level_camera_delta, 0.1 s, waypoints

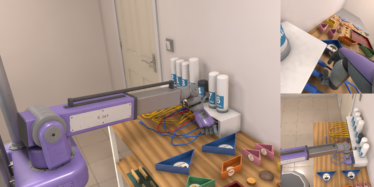R 270 735 1186, 13 97 22, 38 16 -91, 6, tips 18 30 105, 18 66 105, 7 35 83, -9 31 78, -18 32 69. Base. Camera 767, -4 38 92, 99 11 0

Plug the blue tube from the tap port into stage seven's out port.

R485494493503497492499t499500499i500498499m499501503r500500500l500501501 B499500500
